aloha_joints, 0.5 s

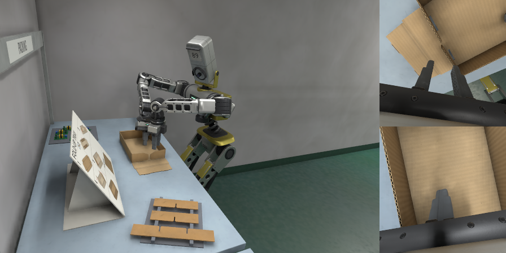R joints 103 18 -116 101 91 -41 -6, 448 43 18, 19 42 -89, 98 -7 18, 0. L joints 115 46 -116 96 109 -81 -3, 462 226 95, -2 -5 -100, -73 -68 4, 35. Torso joints 298. Base. Camera 901 1179 615, -51 -78 -36, -85 52 9
[2.013, 0.806, -2.018, 1.679, 1.908, -1.409, -0.048, 0.31, 1.805, 0.322, -2.016, 1.757, 1.588, -0.708, -0.099, 0.00, 0.298, 0.000, 0.000, 0.000]

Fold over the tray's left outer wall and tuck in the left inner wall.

[1.987, 0.869, -2.099, 1.498, 1.938, -1.355, 0.401, 0.58, 1.777, 0.304, -2.030, 1.730, 1.578, -0.695, -0.105, 0.00, 0.297, 0.000, 0.000, 0.000]
